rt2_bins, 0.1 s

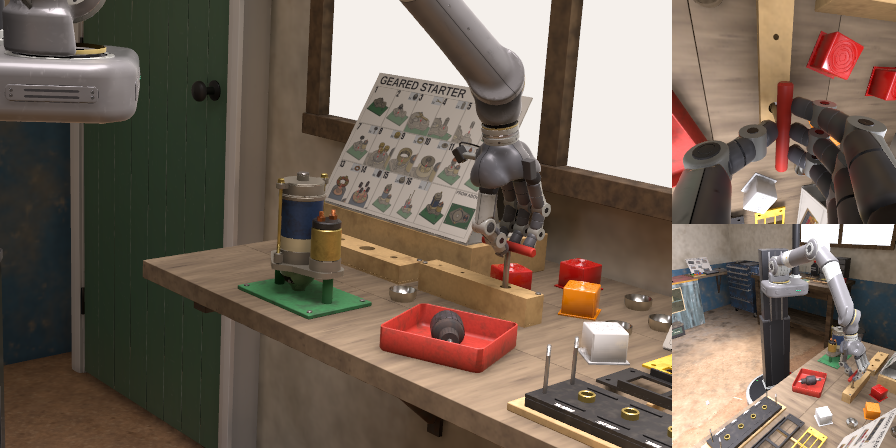R 773 146 933, 19 12 -97, 83 51 22, 9, tips 0 -18 175, 30 15 178, 0 15 178, -30 15 178. Base. Camera 200 -1597 1382, 15 96 -23, 99 -15 5

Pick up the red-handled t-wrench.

0 128 128 137 128 128 128 255 128 128 128 128 128 128 128 128 128 128 128 128 128 128 128
